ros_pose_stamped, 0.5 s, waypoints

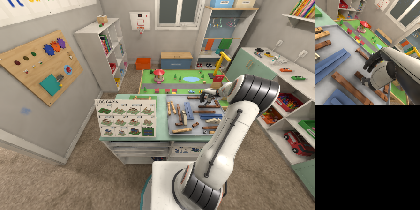R 681 -270 71, 0 1 -100, 99 17 0, 29, tips 21 41 176, 34 92 178, 9 92 177, -14 57 94, -31 56 84. Base. Head 0 48. Camera 21 155 774, 67 0 -74, 0 -100 0
pose: {position: {x: 0.6814, y: -0.2695, z: 0.0714}, orientation: {x: -0.643, y: -0.766, z: -0.004, w: 0.006}}
gripper: {position: 0.0294}
thumb: {thumb_x: 0.0209, thumb_y: 0.0413, thumb_z: 0.1765}
index: {index_x: 0.0342, index_y: 0.0921, index_z: 0.1782}
middle: {middle_x: 0.0090, middle_y: 0.0919, middle_z: 0.1775}
ring: {ring_x: -0.0137, ring_y: 0.0570, ring_z: 0.0939}
little: {little_x: -0.0306, little_y: 0.0559, little_z: 0.0843}
base: {forward: 0.0000, left: 0.0000, turn_left: 0.000}
head: {pan: 0.001, tilt: 0.837}

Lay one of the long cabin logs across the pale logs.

pose: {position: {x: 0.6784, y: -0.3365, z: 0.0699}, orientation: {x: -0.709, y: -0.705, z: -0.002, w: 0.000}}
gripper: {position: 0.0290}
thumb: {thumb_x: 0.0211, thumb_y: 0.0413, thumb_z: 0.1765}
index: {index_x: 0.0341, index_y: 0.0913, index_z: 0.1782}
middle: {middle_x: 0.0089, middle_y: 0.0915, middle_z: 0.1774}
ring: {ring_x: -0.0138, ring_y: 0.0569, ring_z: 0.0936}
little: {little_x: -0.0304, little_y: 0.0557, little_z: 0.0840}
base: {forward: -0.0001, left: 0.0000, turn_left: 0.000}
head: {pan: -0.001, tilt: 0.836}
